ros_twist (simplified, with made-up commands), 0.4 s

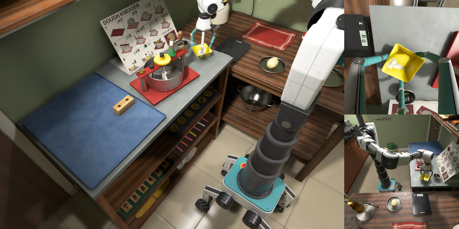R 580 -286 874, 0 1 -100, 49 87 1, 82, tips 0 -42 199, 44 26 199, -43 25 199. Base. Camera -15 664 1677, 42 -47 -78, -78 -63 -5

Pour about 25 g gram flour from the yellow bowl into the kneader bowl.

twist: {linear: {x: 0.000, y: 0.000, z: 0.000}, angular: {x: 0.00, y: 0.00, z: 0.00}}
gripper: {position: 0.068}
thumb: {thumb_x: 0.000, thumb_y: -0.006, thumb_z: 0.001}
index: {index_x: 0.026, index_y: 0.008, index_z: 0.002}
middle: {middle_x: -0.029, middle_y: 0.009, middle_z: 0.003}
cmd_vel: {linear: {x: 0.000, y: 0.000}, angular: {z: 0.000}}
